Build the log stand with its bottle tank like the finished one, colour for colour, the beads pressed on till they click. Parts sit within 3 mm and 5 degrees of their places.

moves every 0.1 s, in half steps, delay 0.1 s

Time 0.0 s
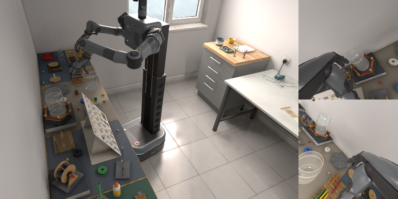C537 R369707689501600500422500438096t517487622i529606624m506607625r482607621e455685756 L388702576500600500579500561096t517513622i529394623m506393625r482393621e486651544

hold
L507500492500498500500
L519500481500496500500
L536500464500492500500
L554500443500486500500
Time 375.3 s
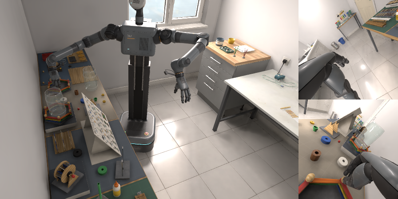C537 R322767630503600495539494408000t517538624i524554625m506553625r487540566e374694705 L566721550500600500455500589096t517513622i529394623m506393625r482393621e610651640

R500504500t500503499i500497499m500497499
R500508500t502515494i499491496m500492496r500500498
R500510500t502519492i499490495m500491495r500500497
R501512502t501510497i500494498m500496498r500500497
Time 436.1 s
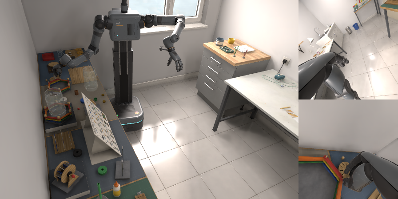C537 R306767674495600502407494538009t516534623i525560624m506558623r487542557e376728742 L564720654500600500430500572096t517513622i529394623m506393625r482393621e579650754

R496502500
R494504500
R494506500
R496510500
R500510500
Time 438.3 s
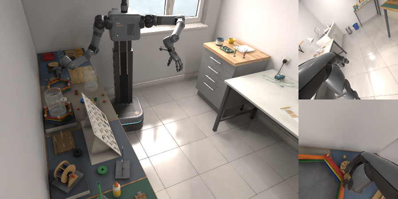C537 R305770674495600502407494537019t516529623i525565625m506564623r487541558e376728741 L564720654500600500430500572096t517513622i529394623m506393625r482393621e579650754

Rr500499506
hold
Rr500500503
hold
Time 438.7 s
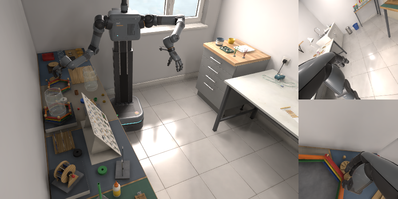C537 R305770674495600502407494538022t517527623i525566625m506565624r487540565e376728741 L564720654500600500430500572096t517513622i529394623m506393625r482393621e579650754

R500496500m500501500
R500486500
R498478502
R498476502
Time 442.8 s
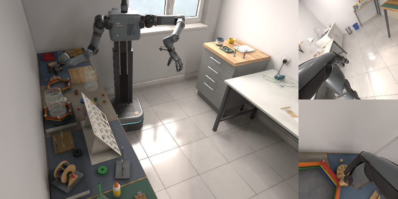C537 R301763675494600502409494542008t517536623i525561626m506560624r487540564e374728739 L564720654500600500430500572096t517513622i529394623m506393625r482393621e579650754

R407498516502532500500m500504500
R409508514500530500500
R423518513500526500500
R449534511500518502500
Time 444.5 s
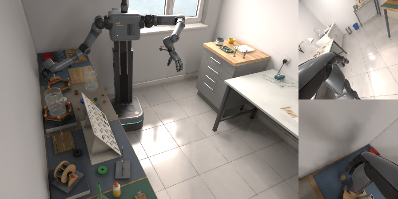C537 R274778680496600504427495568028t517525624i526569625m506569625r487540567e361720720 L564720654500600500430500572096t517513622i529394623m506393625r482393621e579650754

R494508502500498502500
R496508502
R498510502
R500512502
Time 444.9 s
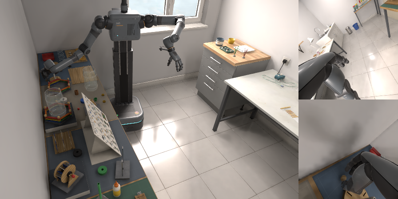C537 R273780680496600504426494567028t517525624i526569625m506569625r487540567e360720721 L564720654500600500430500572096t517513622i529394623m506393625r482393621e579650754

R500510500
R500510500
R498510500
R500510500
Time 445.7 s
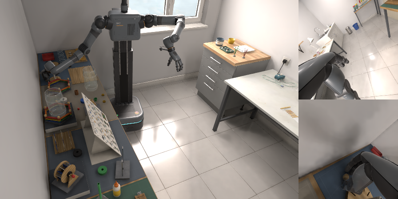C537 R272784680495600504426494567028t516525624i526569625m506569625r487540567e360719719 L565720654500600500430500572096t517513622i529394623m506393625r482393621e579650754

hold
hold
hold
hold
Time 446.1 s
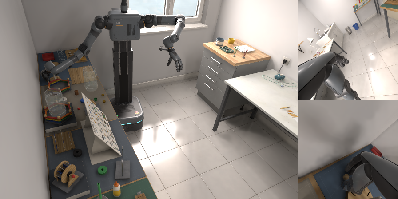C537 R272784680496600504426494567028t517525624i526569625m506569625r487540567e360719719 L564720654500600500430500572096t517513622i529394623m506393625r482393621e579650754

Rt500504500i500496500m500497500
R500500498t500506500i499494500m500495500
Rt500506500i499494500m500495500
Rt500506500i499494500m500495500
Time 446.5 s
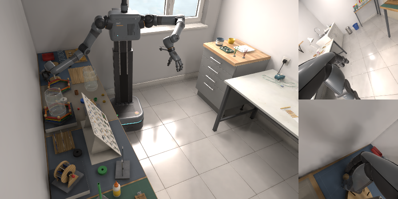C537 R273784680496600504426494567023t517527624i525566625m506567625r487540567e360719719 L564720654500600500430500572096t517513622i529394623m506393625r482393621e579650754

Rt500501500i500498500m500499500
Rt500506499i500496499m500497499r500500499
Rt501512497i499493498m500494498r500500497
Rt501514496i499492498m500493498
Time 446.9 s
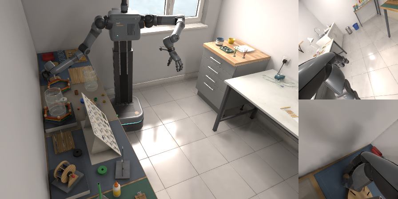C537 R273784680496600504426494567014t517532624i525561625m506563625r487540567e360719719 L564720654500600500430500572096t517513622i529394623m506393625r482393621e579650754

Rt501509497i499494498m500496499r500500497
Rt501507498r500500497
R500498500t501504499m500499500r500500497
R500486500r500500497
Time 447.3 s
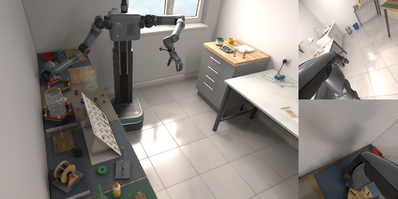C537 R273784680496600504426494567009t516535623i525561625m506559624r487540563e360719719 L564720654500600500430500572096t517513622i529394623m506393625r482393621e579650754

R500470502t502505499r500500497
R500444502r500501498
R502422498500498500500
R509418485500490500500
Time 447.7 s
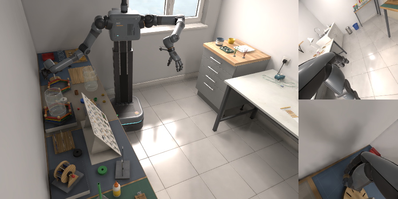C537 R273777680495600504426494567009t517534624i525560625m506558624r487541559e360720721 L564720654500600500430500572096t517513622i529394623m506393625r482393621e579650754

R520428473500480498500t501507498r500501499
R528456462500472498500t501508497m500499499r500501498
R531482456502468500500t501509497i499494498
R533496452500466500500t501507498r500501499
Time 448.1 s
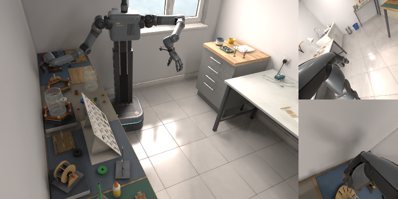C537 R276762675496600503418495557009t517534623i525560625m506558624r487542558e362721725 L564720654500600500430500572096t517513622i529394623m506393625r482393621e579650754

R535500452500466500500t501505499i500495499
R535502452500466500500m500499500
R533500452500466500500t502505499r500500501e503504514
R533504454498466500500r500499501
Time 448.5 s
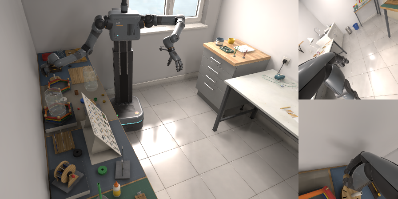C537 R284762664495600502406494534009t516534623i525560625m506559624r486543557e364723727 L564720654500600500430500572096t517513622i529394623m506393625r482393621e579650754

R530508460498470500500
R520520475500480498500
R507526488
R502518496500498500500
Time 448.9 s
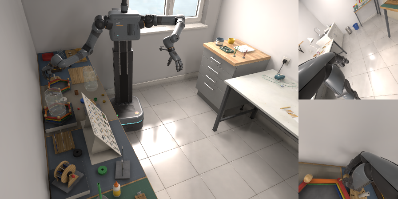C537 R290764656495600501401494513009t517534623i525560625m506558624r487542558e365724729 L564720654500600500430500572096t517513622i529394623m506393625r482393621e579651754

hold
hold
hold
hold
hold
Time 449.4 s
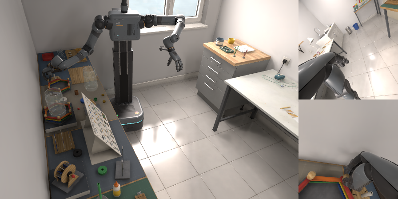C537 R291766656495600501401494512009t517534623i525560625m506558624r487542558e366724729 L564720654500600500430500572096t517513622i529394623m506393625r482393621e579651754

R496504502
R494508502
R496510502
R498510502
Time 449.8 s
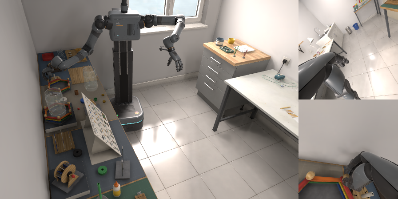C537 R290768656495600501401495512009t517534623i525560625m506558624r487542558e365724729 L564720654500600500430500572096t517513622i529394623m506393625r482393621e579651754

R500510502
R500510500
R500512500
R500510500
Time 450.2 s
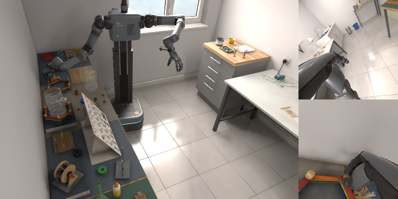C537 R290770656495600501401494512009t517534623i525560625m506558624r487542558e366724729 L564720654500600500430500572096t517513622i529394623m506393625r482393621e579651754

R502506500
R500500500
Rt500506498i500494498
hold
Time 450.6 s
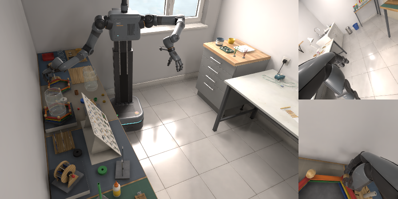C537 R290770656494600501401494512009t517534623i525560625m506558624r487542558e366724729 L564720654500600500430500572096t517513622i529394623m506393625r482393621e579651754

hold
Rr500501499
hold
Rt501504499i500496499
Rt500501500i500499500r500499501
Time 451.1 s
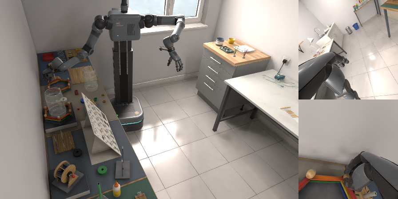C537 R290770656495600501401494512009t516534623i525560625m506558624r486543557e366724729 L564720654500600500430500572096t517513622i529394623m506393625r482393621e579651754

Rt500499500i500501500m500501500
Rt500499500i500501500m500502500
Rt500498500i500502500m500503500
Rt500497500i500503500m500503500
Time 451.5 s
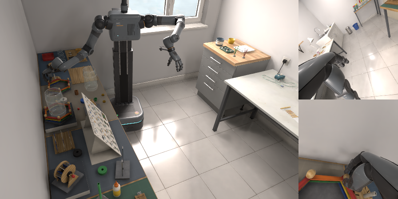C537 R290770656495600501401494512012t516532623i525561625m506559624r487542558e366724729 L564720654500600500430500572096t517513622i529394623m506393625r482393621e579651754

Rt500496500i500504500m500504500
Ri500504500m500504501r500499503
Rr500499505
Rt501499500r500499506
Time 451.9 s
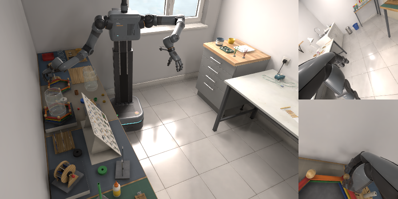C537 R290770656495600501401495512020t516528623i525565625m506564624r487542559e366724729 L564720654500600500430500572096t517513622i529394623m506393625r482393621e579651754

Rm500501500r500499505
hold
Rr500500502
hold
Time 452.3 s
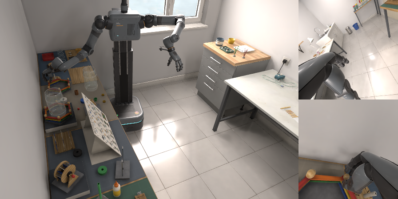C537 R290770656495600501401494512022t517528623i525567625m506566625r487540566e366724729 L564720654500600500430500572096t517513622i529394623m506393625r482393621e579651754

hold
R500490500
R500480500
R500478500
R500480500
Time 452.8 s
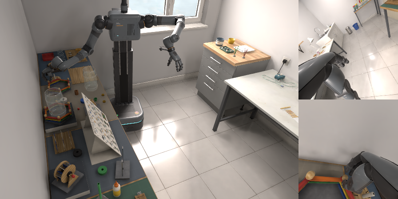C537 R290768656495600501401494512022t517528623i525567625m506566625r487540566e366724729 L564720654500600500430500572096t517513622i529394623m506393625r482393621e579651754

R498486500
hold
R500500500
hold
Rt500502500i500496499m500497500
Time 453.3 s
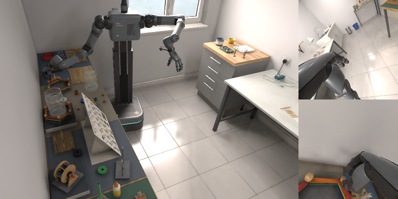C537 R289766656495600501401495512022t517528623i525567625m506566625r487540566e365724729 L564720654500600500430500572096t517513622i529394623m506393625r482393621e579651754

Rt500504500i499493499m500495500
Rt500504500m500495500
Rt500504500i500496500m500495500
Rt500504500i500496500m500495500
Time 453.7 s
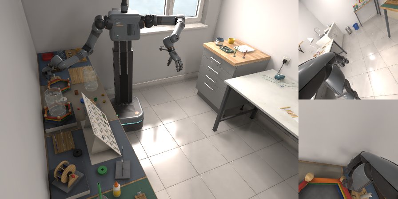C537 R290766656495600501401494512013t517531623i525560624m506561625r487540566e365724729 L564720654500600500430500572096t517513622i529394623m506393625r482393621e579651754

Rt500504500i500496500m500495500
Rt500504500i500496500m500495500
Rt500504500i500496500m500495500
Rt500504500i500496500m500496500
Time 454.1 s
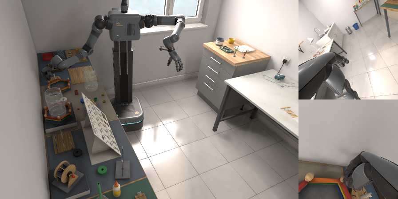C537 R290766656495600501401494512003t517536623i524556624m506554625r487540566e365724729 L564720654500600500430500572096t517513622i529394623m506393625r482393621e579651754

Rt500504500i500496500
Rt500504500
R500504500t500503499i500498499m500498499
R500506500t501515494i499492497m500492496r500500498
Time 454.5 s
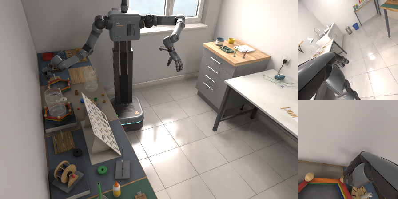C537 R290766656495600501401494512000t517540624i524553625m506551625r487540566e365724729 L564720654500600500430500572096t517513622i529394623m506393625r482393621e579651754

R500508500t502519492i499490496m500491495r500500497
R500510500t501510497i499494498m500496498r500500497
R500512500t501501500i500498499m500501500r500500497
R500510500r500500497
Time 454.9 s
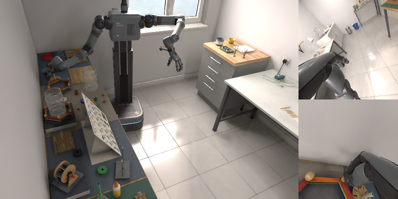C537 R289767656494600501401494512000t517542623i524552625m506549624r487540563e366724729 L564720654500600500430500572096t517513622i529394623m506393625r482393621e579651754

R500514502t502514495i499491497m500494497
R500518500t504527486i499484493m500487492r500501498
R500522500t506533481i498480490m500484490r500501498
R500526502t505529483i499482491m500485491r500501498
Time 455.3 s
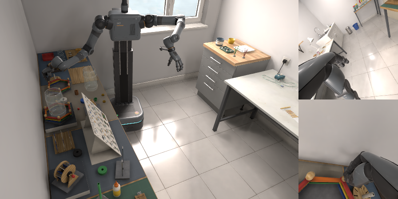C537 R290768656494600500401494512000t516544622i524552625m506548623r487541560e366724728 L565721655500600500430500572096t517513622i529394623m506393625r482393621e579650754

R498528502t504524488i499484493m500489494r500501498
R496504498500500500500t503520491i499486494m500491496
R498504500502500498500t503515494i499489496m500494497
Rt502511496i499491497m500496498r500500501
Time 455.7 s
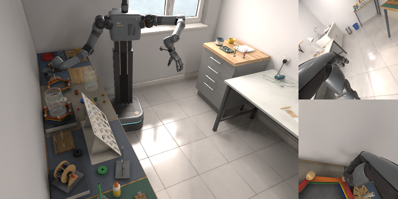C537 R290768656493600500401493512000t516544622i524552625m506547623r487542558e366724728 L565721655500600500430500572096t517513622i529394623m506393625r482393621e579651754

Rm500497498r500499502
Rt502513495i499491496m500496497
Rt502514495i499490496
Rt502516493i499489495m500494496r500500501
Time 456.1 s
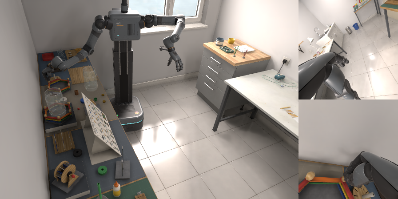C537 R290768656494600501401494512000t517544622i524552625m506548623r487541560e366724728 L565721655500600500430500572096t517513622i529394623m506393625r482393621e579651754

R500504502500500498500t503517493i499488495m500493496 L498496498
R500494504t503518492e502486502 L498486500e500486500
R500478502t503519492i499487495m500493496r500500499e500472502 L498472500e500472500
R498462500t503520491i499487494m500492495e500462500 L500462500e500462500
